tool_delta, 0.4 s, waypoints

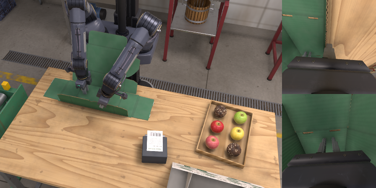R -301 1231 1040, 0 100 0, 26 0 97, 19. L -184 1160 878, -31 95 7, -25 -1 -97, 0. Base. Camera 1246, 2 77 64, 100 -2 0

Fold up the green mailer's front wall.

R501499512500500500499 L508440521501497501500 B500500500
